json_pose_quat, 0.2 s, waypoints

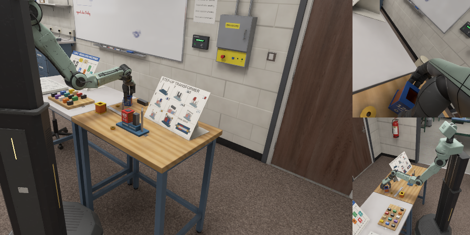R 620 -357 942, 1 0 -100, 99 -10 1, 69, tips 19 12 149, 30 100 150, 8 100 150, -13 48 80. Base. Camera -1127 -687 1569, 92 -2 -40, 1 -100 7
{"arm": {"position": [0.620, -0.357, 0.942], "rotation": [0.001, 0.742, 0.671, 0.003], "gripper": 0.069, "thumb": [0.019, 0.012, 0.149], "index": [0.030, 0.100, 0.150], "middle": [0.008, 0.100, 0.150], "ring": [-0.013, 0.048, 0.080]}, "base": [0.000, 0.000, 0.000]}

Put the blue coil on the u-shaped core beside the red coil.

{"arm": {"position": [0.620, -0.357, 0.935], "rotation": [0.002, 0.742, 0.671, 0.003], "index": [0.030, 0.101, 0.150]}}
